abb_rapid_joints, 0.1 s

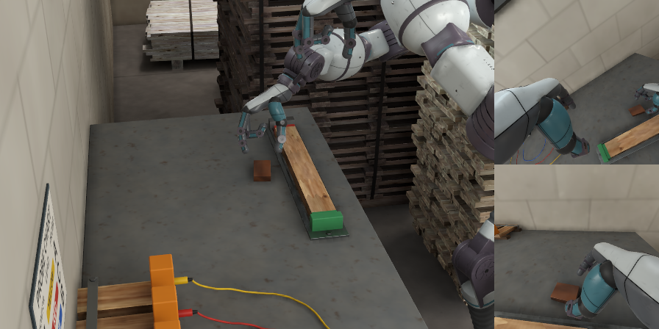R joints 15 54 1 123 38 -56 69, 625 -372 65, 24 47 -85, 88 -47 -1, 42, tips 21 15 153, 21 100 155, 9 54 93. L joints 106 19 -58 117 57 -107 63, 619 -99 410, 0 0 -100, -95 32 0, 53, tips 21 -8 153, 21 -107 155, 9 -54 93. Torso joints 463. Base. Camera 1465 1205 985, -40 -78 -48, -89 46 -2
T_ROB_R: MoveAbsJ [15.0,54.3,1.1,122.5,38.2,-56.0,68.6], vmax, fine, tool0;
T_ROB_R: g_MoveTo 41.5;
T_ROB_R: Set_thumb [21.1,15.3,153.0];
T_ROB_R: Set_index [21.3,100.0,154.6];
T_ROB_R: Set_middle [8.8,54.5,92.7];
T_ROB_L: MoveAbsJ [105.6,19.3,-58.0,116.9,57.3,-106.8,62.6], vmax, fine, tool0;
T_ROB_L: g_MoveTo 52.8;
T_ROB_L: Set_thumb [21.4,-7.7,153.4];
T_ROB_L: Set_index [21.3,-107.5,154.8];
T_ROB_L: Set_middle [8.7,-54.4,92.5];
Set_torso [463.1];
Set_base [0.0,0.0,0.0];

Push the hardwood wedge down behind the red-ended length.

T_ROB_R: MoveAbsJ [14.7,52.2,-0.5,120.7,36.0,-53.7,67.7], vmax, fine, tool0;
T_ROB_R: g_MoveTo 28.6;
T_ROB_R: Set_thumb [21.1,25.3,153.1];
T_ROB_R: Set_index [21.3,90.0,154.6];
T_ROB_R: Set_middle [8.8,54.5,92.0];
T_ROB_L: Set_thumb [21.1,-7.1,153.4];
T_ROB_L: Set_index [21.2,-106.9,154.8];
T_ROB_L: Set_middle [8.7,-54.4,92.7];
Set_base [-0.1,0.1,0.0];
